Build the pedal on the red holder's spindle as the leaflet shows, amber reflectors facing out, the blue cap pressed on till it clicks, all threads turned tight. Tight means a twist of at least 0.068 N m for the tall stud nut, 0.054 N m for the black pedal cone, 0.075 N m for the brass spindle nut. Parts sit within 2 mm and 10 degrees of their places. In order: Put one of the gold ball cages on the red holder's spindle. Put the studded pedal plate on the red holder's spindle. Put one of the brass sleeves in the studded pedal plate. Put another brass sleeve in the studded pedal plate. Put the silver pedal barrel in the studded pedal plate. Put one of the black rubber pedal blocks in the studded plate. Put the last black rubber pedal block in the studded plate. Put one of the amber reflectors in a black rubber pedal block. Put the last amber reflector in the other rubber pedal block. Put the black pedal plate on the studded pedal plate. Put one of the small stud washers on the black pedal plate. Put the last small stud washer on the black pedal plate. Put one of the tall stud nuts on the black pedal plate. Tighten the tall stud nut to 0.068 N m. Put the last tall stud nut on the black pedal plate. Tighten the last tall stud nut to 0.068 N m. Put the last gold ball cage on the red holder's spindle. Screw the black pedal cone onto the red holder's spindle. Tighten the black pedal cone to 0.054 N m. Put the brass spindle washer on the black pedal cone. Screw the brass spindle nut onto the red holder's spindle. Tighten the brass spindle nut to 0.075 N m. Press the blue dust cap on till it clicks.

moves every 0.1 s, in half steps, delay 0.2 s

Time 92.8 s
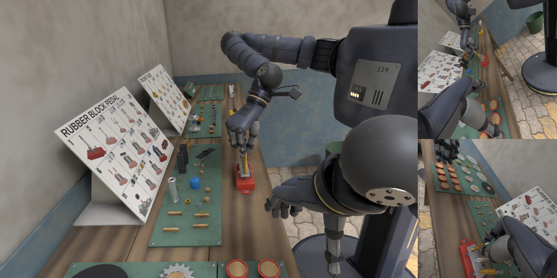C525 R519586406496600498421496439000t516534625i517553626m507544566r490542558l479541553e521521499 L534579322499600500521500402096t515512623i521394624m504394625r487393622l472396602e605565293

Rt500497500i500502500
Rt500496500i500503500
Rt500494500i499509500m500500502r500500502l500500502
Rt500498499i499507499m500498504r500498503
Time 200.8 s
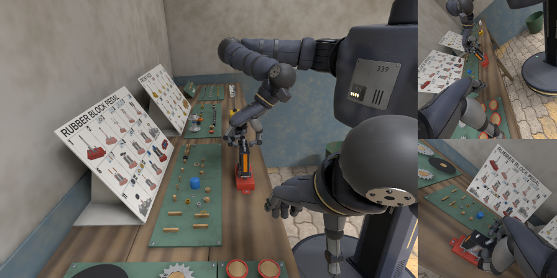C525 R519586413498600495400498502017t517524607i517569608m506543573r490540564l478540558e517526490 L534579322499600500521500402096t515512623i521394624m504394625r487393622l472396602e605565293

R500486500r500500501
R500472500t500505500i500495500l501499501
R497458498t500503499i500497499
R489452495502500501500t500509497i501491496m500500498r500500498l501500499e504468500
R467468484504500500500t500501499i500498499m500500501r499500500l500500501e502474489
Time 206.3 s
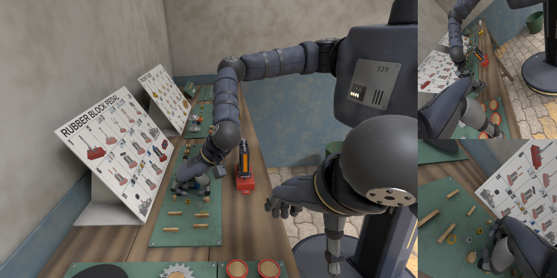C525 R480613396500598518400500504015t518524607i517566607m506543574r490540566l479539559e516539462 L534579322499600500521500402096t515512623i521394624m504394625r487393622l472396602e605565293

Rt500504500
R500498500i500499500
R500490500i500499501
R500478500
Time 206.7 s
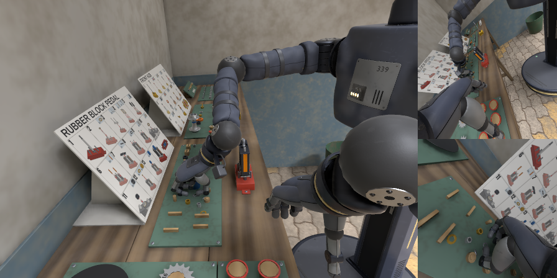C525 R481613396501598518400500504010t517529606i518565607m506543574r490540566l479539559e516539462 L534579322499600500521500402096t515512623i521394624m504394625r487393622l472396602e605565293

R500472500
R500474500i500500499
R500486500
hold
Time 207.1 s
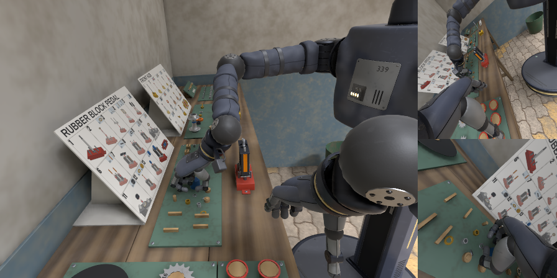C525 R481609395500598518400500504009t517530606i518564608m506543574r490540566l479539559e516537463 L534579322499600500521500402096t515512623i521394624m504394625r487393622l472396602e605565293

hold
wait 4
R500486500
R500470500e498478503
R499444502e499466509
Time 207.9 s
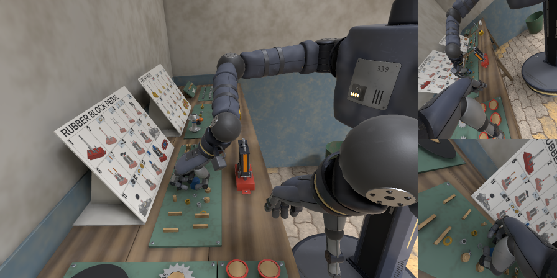C525 R481608395501598518400500504009t517530606i518564607m506543574r490540566l479539559e515536463 L534579322499600500521500402096t515512623i521394624m504394625r487393622l472396602e605565293

R502422501e500456507
R500406500e502450508
R500402500e504450509
R500404500e506448506
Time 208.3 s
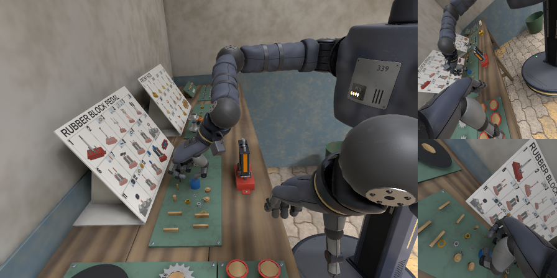C525 R480596396500598518400500504009t517530606i518564607m506543574r490540566l479539559e515530465 L534579322499600500521500402096t515512623i521394624m504394625r487393622l472396602e605565293

R500414500
R500438500
R499462502
R500482500
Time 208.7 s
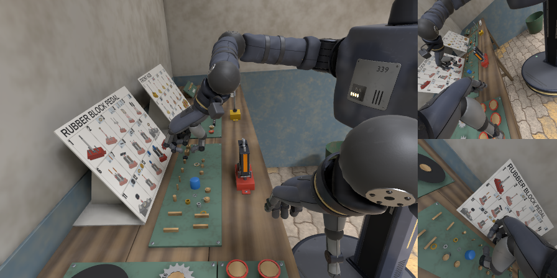C525 R481574395500598517400500504009t517530606i518564607m506543574r490540566l479539559e517518466 L534579322499600500521500402096t515512623i521394624m504394625r487393622l472396602e605565293

R500494500
hold
hold
hold
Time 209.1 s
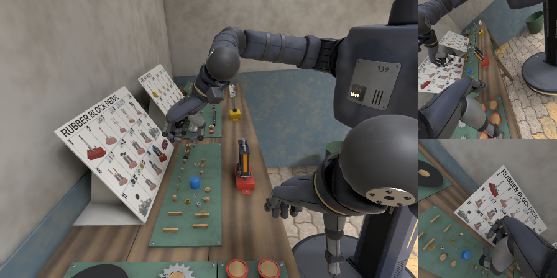C525 R480571395500598518400500504009t517530606i518564607m506543574r490540566l479539559e517517466 L534579322499600500521500402096t515512623i521394624m504394625r487393622l472396602e605565293

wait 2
R502514501
R502530501
R502556501
R503578499
R506594499e495544490
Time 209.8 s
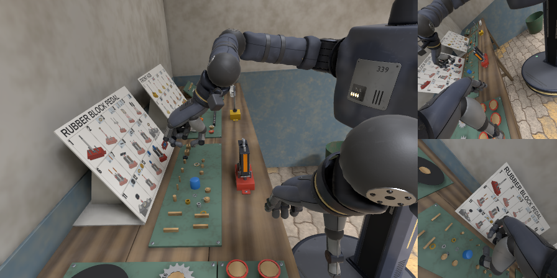C525 R481575396500598518400500504009t517530606i518564607m506543574r490540566l479539559e517519466 L534579322499600500521500402096t515512623i521394624m504394625r487393622l472396602e605565293

R504600500e496544491
R504594500e498544492
R504584500
R503560499
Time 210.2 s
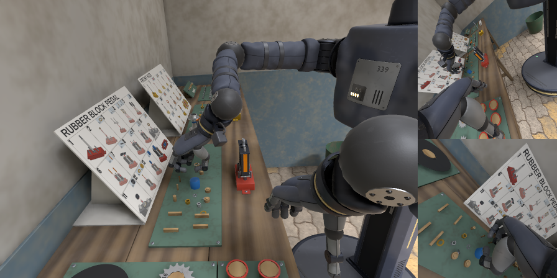C525 R482596396501598518400500504009t517530606i518564607m506543574r490540566l479539559e515528465 L534579322499600500521500402096t515512623i521394624m504394625r487393622l472396602e605565293

R502536501
R500516500
hold
hold
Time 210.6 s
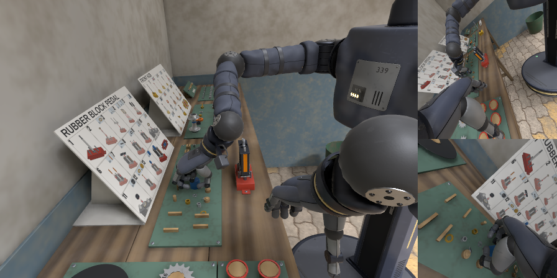C525 R482608396501598518400500504009t517530606i518564607m506543574r490540566l479539559e515535463 L534579322499600500521500402096t515512623i521394624m504394625r487393622l472396602e605565293

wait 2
R502506501
R500514500
R500522500
R500522500
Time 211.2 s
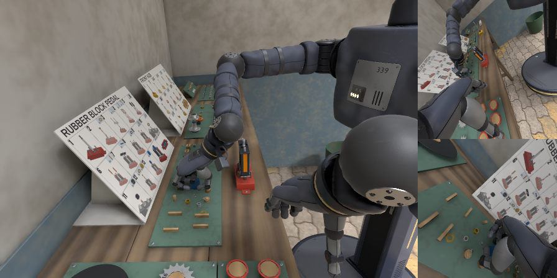C525 R482609395501598518400500504009t517530606i518564607m506543574r490540566l479539559e515536463 L534579322499600500521500402096t515512623i521394624m504394625r487393622l472396602e605565293

R500518500
R500512500
hold
hold
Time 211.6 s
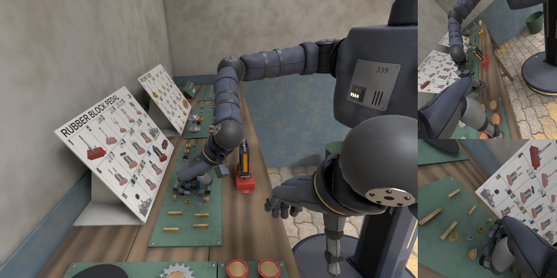C525 R482613395501598518400500504009t517530606i518564607m506543574r490540566l479539559e516539463 L534579322499600500521500402096t515512623i521394624m504394625r487393622l472396602e605565293

Rt500504500i500497501
Rt500505500i500496501
Ri500496501
R502502501i501495500
Ri501495500
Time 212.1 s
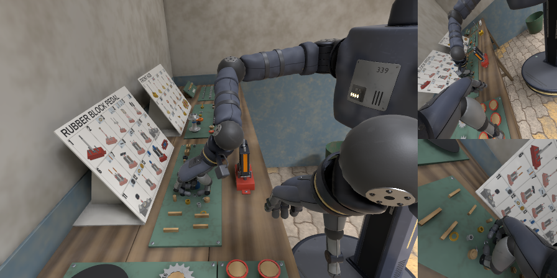C525 R482613395500598518400500504005t517533607i518562608m506543574r490540566l479539559e516539462 L534579322499600500521500402096t515512623i521394624m504394625r487393622l472396602e605565293

Rt501501500i501495500
Rt500502500i500495500
Rt501500499i500499499
Rt500502498i500497498m500500498r500501498l500500498
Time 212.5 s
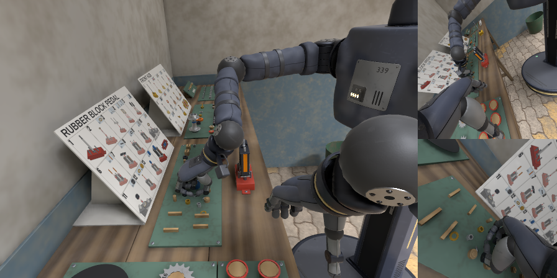C525 R482613395500598518400500504001t517535607i519557608m506543574r490540566l479539559e516539463 L534579322499600500521500402096t515512623i521394624m504394625r487393622l472396602e605565293

Rt501503497m500500497r500500497
Rt501504498i501496499m500500497l501500497
Rm500500497r500500497
Rt500504498m500500497r500500497l501501498
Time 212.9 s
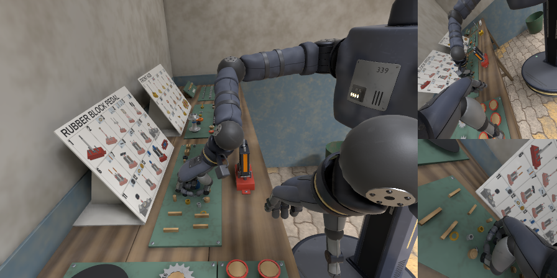C525 R482613395500598518400500504001t517534606i519556607m507543572r490540564l479539558e516539463 L534579322499600500521500402096t515512623i521394624m504394625r487393622l472396602e605565293

Rm500500497l500500498
Rm500500497r500500497l500500498
hold
R500494500m500500497l500501498
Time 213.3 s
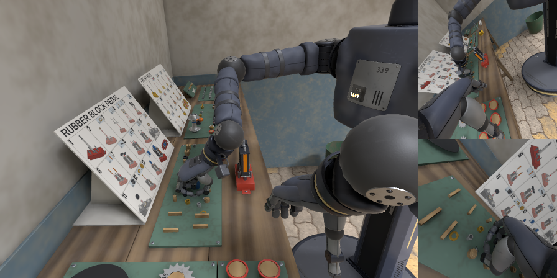C525 R482613396500598518400500504001t517534606i519556608m507543568r491540561l479540555e516539463 L534579323499600500521500402096t515512623i521394624m504394625r487393622l472396602e605565293

R500486500m500501498r499501498
R500480500
R502476501
R507474504500498500500m500500499r500502499l500501499e499478506
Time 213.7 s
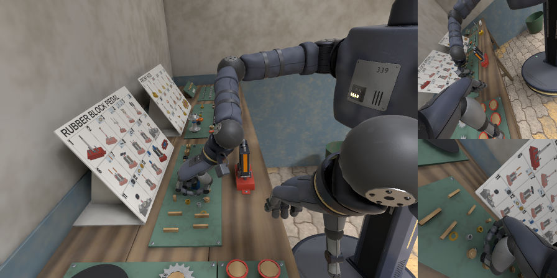C525 R482611395500598518400500504001t517534606i519556608m507544565r490540558l479540553e516538463 L534579322499600500521500402096t515512623i521394624m504394625r487393622l472396602e605565293

R511470509500494500500
R523460517500488500500
R535450524500484500500
R543434529498480499500
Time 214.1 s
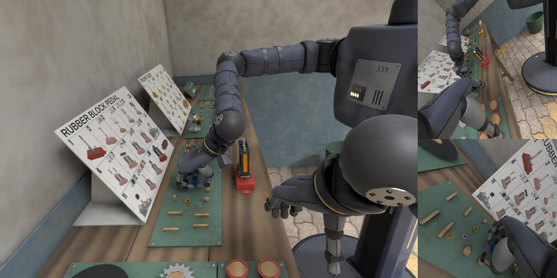C525 R484605397500598518400500500001t517534606i519556608m507544564r490542557l478541552e515533467 L534579322499600500521500402096t515512623i521394624m504394625r487393622l472396602e605565293

R552426535501476498500e505448564
R556424539501474498500
R557426540501472498500
R564438545501472498500
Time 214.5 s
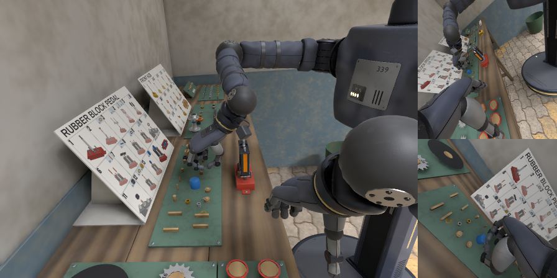C525 R494591404497598517401500484001t517534606i519556608m507544564r490542557l478541552e516523480 L534579322499600500521500402096t515512623i521394624m504394625r487393622l472396602e605565293

R573456550501474498500e519472568
R573472550500476500500e520480562
R568486545501478498500e518490554
R553498536501484498500e514498542
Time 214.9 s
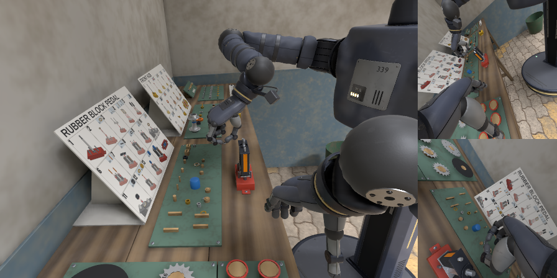C525 R508579414493598516407499464001t517534606i519556608m507544564r490542557l478541552e520517495 L534579322499600500521500402096t515512623i521394624m504394625r487393622l472396602e605565293

R536508525501488498500
R519516514t500504499i500495497
R508520505
hold
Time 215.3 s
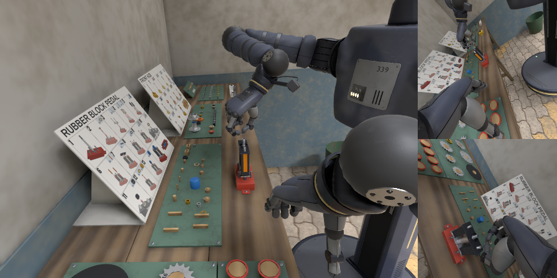C525 R518578420492598515411500454001t517534606i519556608m507544564r490542557l478541552e522517501 L534579323499600500521500402096t515512623i521394624m504394625r487393622l472396602e605565293

R500504500500498500500t501504498
R500500500i500499500
Rt500503501i500499502m500500510r500498509l501498508
hold
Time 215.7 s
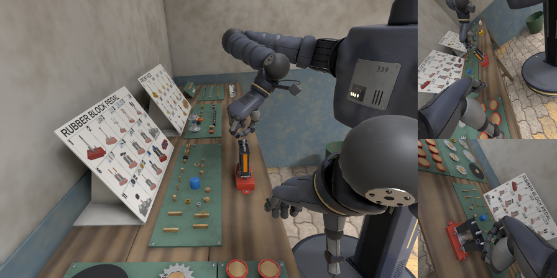C525 R519581421492598516412500453000t517538605i519552606m507544564r490542557l478541552e522519502 L534579322499600500521500402096t515512623i521394624m504394625r487393622l472396602e605565293

Rt500503501
Rt500494501i499508500l500500502
Rt500489501i498512500
hold
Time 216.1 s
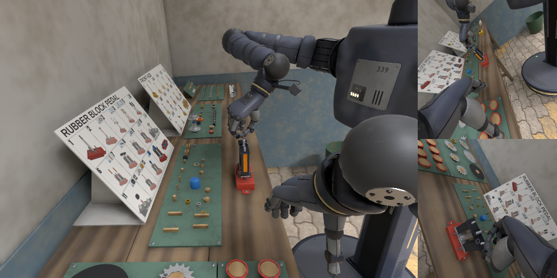C525 R519581421492598516412500453000t517540607i519552608m507544573r490540566l479539559e522519502 L534579322499600500521500402096t515512623i521394624m504394625r487393622l472396602e605565293

hold
Rt500498499
hold
hold
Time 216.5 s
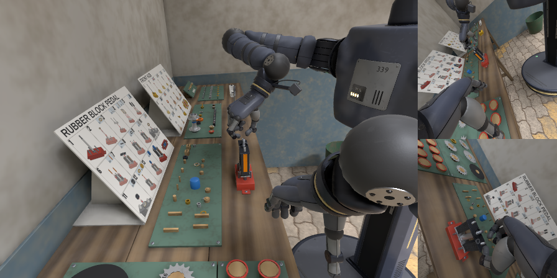C525 R519581421492598515412500453010t517529606i518564608m507544574r490540566l479539560e522519502 L534579322499600500521500402096t515512623i521394624m504394625r487393622l472396602e605565293

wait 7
R500488500
R500476500500504500500
R501480498496512500500
R504492498493520500500
R504502498493528500500
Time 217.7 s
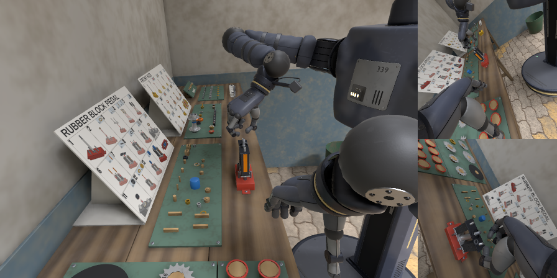C525 R519579421492598516411500454010t517529606i518564608m507544574r490540566l479539560e522518502 L534579323499600500521500402096t515512623i521394624m504394625r487393622l472396602e605565293

R503504495491532499500
R503506495491534499500
R505506496491536499500e490502468
R504506498490536501500
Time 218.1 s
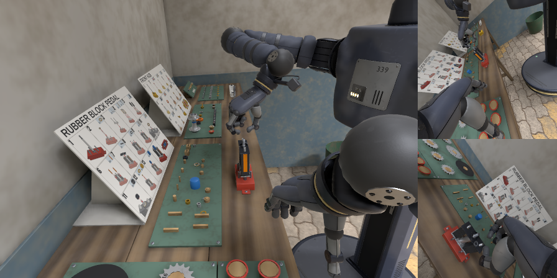C525 R520578420495599511404498472010t517529606i518564608m507544574r490540566l479539560e521518498 L534579322499600500521500402096t515512623i521394624m504394625r487393622l472396602e605565293

R502506497490534501500
R503506495491532499500
R505504496491530499500e495490478
R504504498493522500500e500480481
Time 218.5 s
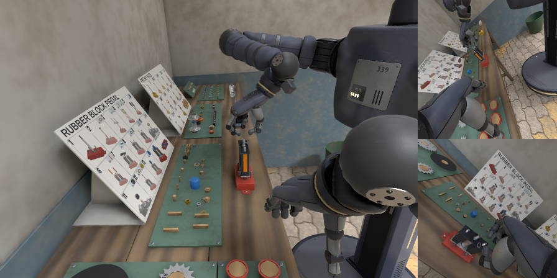C525 R521579419497600504400497499010t517529606i518564608m507544574r490540566l479539560e519519492 L534579322499600500521500402096t515512623i521394624m504394625r487393622l472396602e605565293

R503502499496514500500
Re501488494
R500500500500502500500
hold
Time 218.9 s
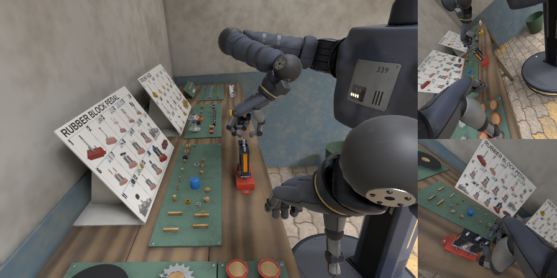C525 R522580418497600499401498516010t517529606i518564608m507544574r490540566l479539560e518518488 L534579322499600500521500402096t515512623i521394624m504394625r487393622l472396602e605565293

hold
hold
R500502500
R500506500
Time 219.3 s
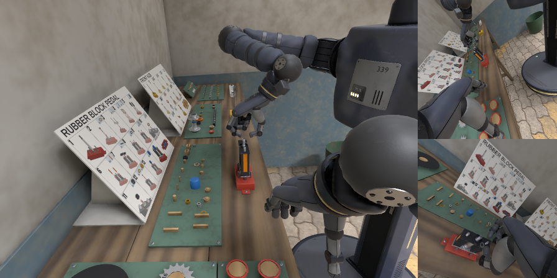C525 R522580418497600499402498517010t517529606i518564608m507544574r490540566l479539560e518516487 L534579322499600500521500402096t515512623i521394624m504394625r487393622l472396602e605565293

R500510500
R500512500
R500512500
R500510500
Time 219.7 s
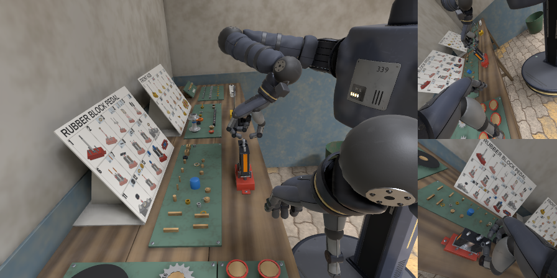C525 R522582418498600499402498517010t517529606i518564608m507544574r490540566l479539560e518517487 L534579322499600500521500402096t515512623i521394624m504394625r487393622l472396602e605565293

R502510501
R502512501
R500512500
R500510500
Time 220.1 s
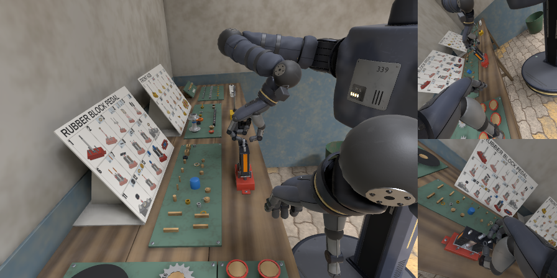C525 R522585418498600499402498517010t517529606i518564608m507544574r490540566l479539560e518519486 L534579322499600500521500402096t515512623i521394624m504394625r487393622l472396602e605565293

R500506500
Ri500501500
hold
Rt500504500i500496500
Rt500505500
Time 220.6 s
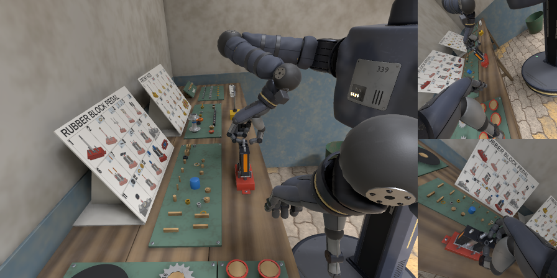C525 R522586418497600499402497517010t517529606i518564608m507544574r490540566l479539560e517520486 L534579323499600500521500402096t515512623i521394624m504394625r487393622l472396602e605565293

hold
Rt500503500i500496501
Ri500496501
Rt500501500i500496501
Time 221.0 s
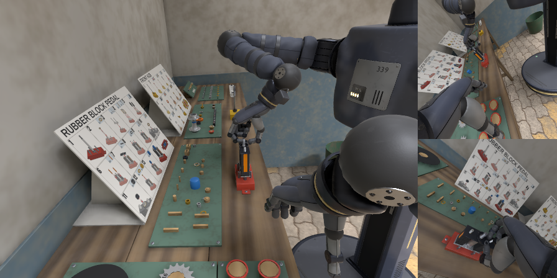C525 R522586418497600499402498517004t517533606i518561607m507544574r490540566l479539560e517520486 L534579322499600500521500402096t515512623i521394624m504394625r487393622l472396602e605565293

Rt500497500i500495500
Rt500499500i500499500
Rt500502499i500498499m500499499r500500499l500500499
Rt501505498i501497498m500500497r500500497l500500497
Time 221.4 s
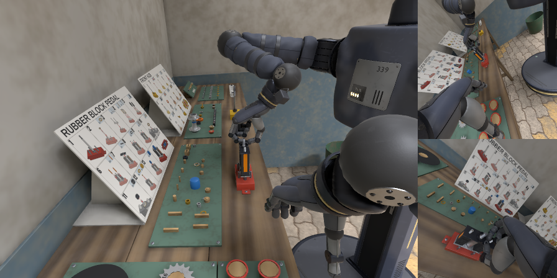C525 R521586418497600499402497517002t517534607i518557608m507544574r490540566l479539560e517520486 L534579323499600500521500402096t515512623i521394624m504394625r487393622l472396602e605565293

hold
Rm500500497r500500497
Rm500500497r500500497l501501498
Rm500500497l501501498
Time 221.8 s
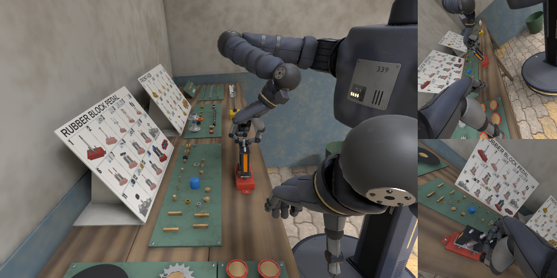C525 R522586418497600499402498517001t518534606i519556607m507544571r490540563l479539557e517520486 L534579323499600500521500402096t515512623i521394624m504394625r487393622l472396602e605565293

Rm500500497r500500497l501501498
R500500500m500500497r500500497l500500498
R500494500
R500486500m500500497r500501498l500500498
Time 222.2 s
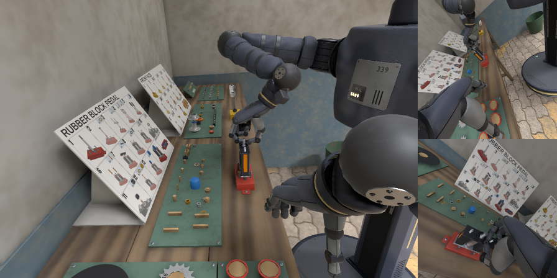C525 R522586418497600499402498517001t518534606i519556607m507544568r490540561l479540555e517520486 L534579323499600500521500402096t515512623i521394624m504394625r487393622l472396602e605565293

R500480500
R500478500500498500500
R499482502500490500500
R499486502500484500500
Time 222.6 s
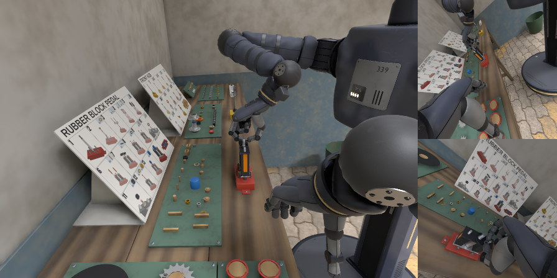C525 R522583418497600499402498517001t518534606i519556608m507544565r490541558l479540553e518519487 L534579322499600500521500402096t515512623i521394624m504394625r487393622l472396602e605565293

R498490503500478500500t499503498i500496498m500501500r499501499l500501500
R497492505501470498500
R496494507501466498500
R494496506501466498500
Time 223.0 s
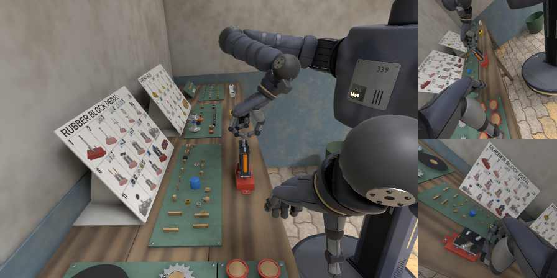C525 R521580418498600499400498506001t518534606i519556608m507544564r490542558l479540552e519517491 L534579322499600500521500402096t515512623i521394624m504394625r487393622l472396602e605565293

R495496504500466500500e516496546
R497494505500466500500
R497494505501468498500
R497496505501468498500
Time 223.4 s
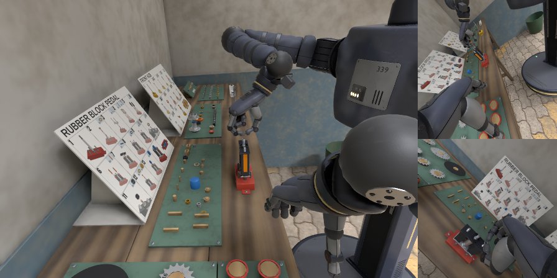C525 R520579420499600500403499477001t518534606i519556608m507545564r490542557l478541552e523517504 L534579323499600500521500402096t515512623i521394624m504394625r487393622l472396602e605565293

R495500504498474499500
R496506502498480499500
R499514502
R500516500500496500500
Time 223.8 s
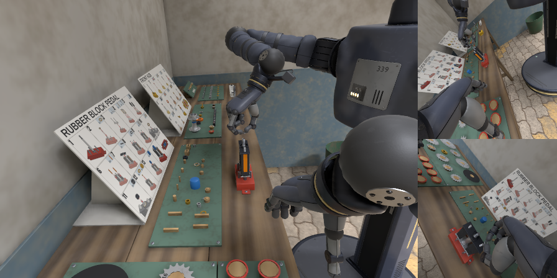C525 R520578420500600500409500458001t518534606i519556608m507545564r490542557l478541552e526518510 L534579323499600500521500402096t515512623i521394624m504394625r487393622l472396602e605565293

R500512500
hold
hold
R502500501
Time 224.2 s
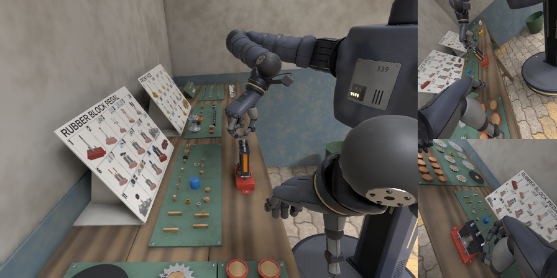C525 R519581420500600500412500453001t518534606i519556608m507545564r490542557l478541552e526520511 L534579322499600500521500402096t515512623i521394624m504394625r487393622l472396602e605565293

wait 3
R500500500
R500502500
R500504500
R500504500
R500504500
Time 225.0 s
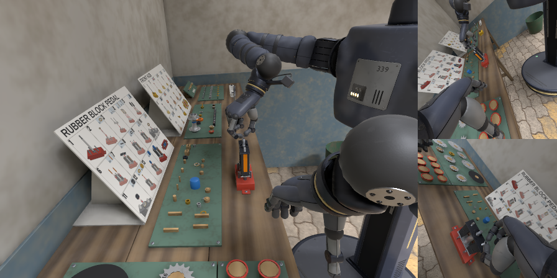C525 R519582421500600500411500454001t518534606i519556608m507545564r490542557l478541552e526520511 L534579322499600500521500402096t515512623i521394624m504394625r487393622l472396602e605565293

R500504500
hold
hold
Rt499503499i501495497
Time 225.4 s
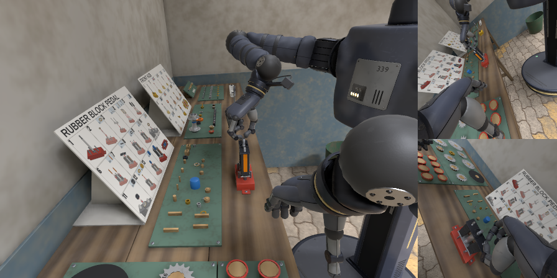C525 R519583421500600500411500454001t518534606i519556608m507545564r490542557l478541552e526521511 L534579322499600500521500402096t515512623i521394624m504394625r487393622l472396602e605565293

hold
hold
hold
hold
